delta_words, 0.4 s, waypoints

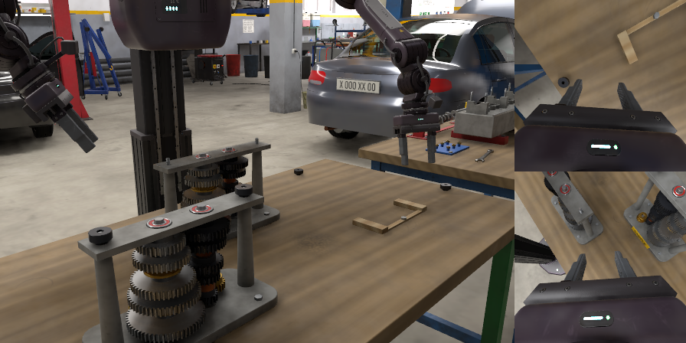R -312 193 850, 55 82 13, 24 0 -97, 53. L 427 340 1226, 6 97 -24, -98 2 -19, 67. Base. Camera 439, 0 29 96, 100 1 0

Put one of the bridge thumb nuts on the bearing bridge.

R right 0 L right 96 down 41 away 38 tipnear 3 ccw 11 B500500500
